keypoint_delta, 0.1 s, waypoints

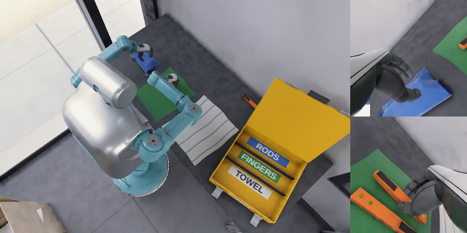R -77 1305 758, 3 100 -3, 78 0 62, 17, tips 16 30 124, 21 62 125, 4 61 125. L -236 1246 929, 0 100 0, -82 0 -57, 36, tips 15 -21 124, 21 -72 126, 4 -73 125. Base. Camera 1339, -4 92 39, 100 4 0

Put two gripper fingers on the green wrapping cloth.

R501514498510500508486500492t501515496i500492497m500494498 L500501500497500497504500502t500500500i500500500 B500499499
